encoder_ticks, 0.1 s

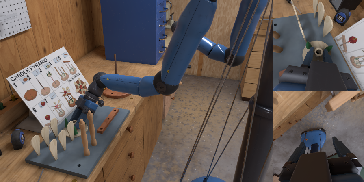R joints -6 1 113 0 -114 6, 426 -177 132, 0 0 -100, 0 -100 0, 94. L joints 13 12 73 -44 -74 80, 514 467 53, 7 70 -71, 100 -10 0, 34. Torso joints 836. Base. Camera -293 913 692, 60 -63 -48, -73 -68 -3
1975,2059,3338,2048,747,2121,94,2194,2190,2879,1547,1209,2958,34,836,0,0,2048

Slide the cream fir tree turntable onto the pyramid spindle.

1975,2059,3338,2048,747,2121,94,2194,2190,2879,1547,1209,2957,0,836,0,0,2048
